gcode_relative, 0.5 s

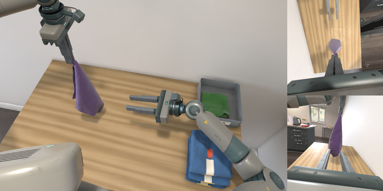R 518 10 223, -1 98 -21, 100 1 0, 40. L 520 233 408, 0 0 -100, -100 -8 0, 2. Base. Camera 55 -149 961, 57 13 -81, 26 -97 2

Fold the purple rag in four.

T2 G91 G1 X0.0 Y0.0 Z0.0 A0.0 B0.0 C0.0 S4.5
